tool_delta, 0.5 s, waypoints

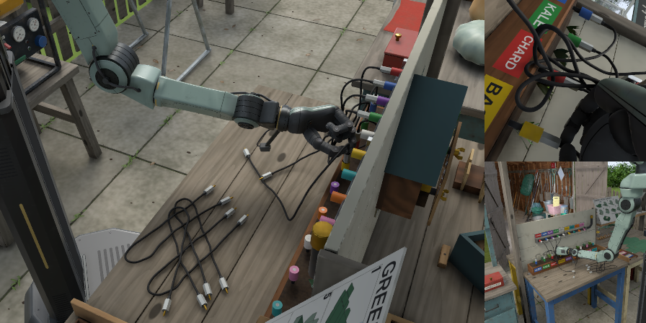R 258 819 930, 64 19 -74, 77 -11 63, 0, tips 19 45 129, 25 63 132, 9 53 82, -13 50 72. Base. Camera 980, 0 68 74, 100 0 0

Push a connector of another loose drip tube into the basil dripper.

R499501496500500499524t503480500i496526498m499498506r500499508 B500500500
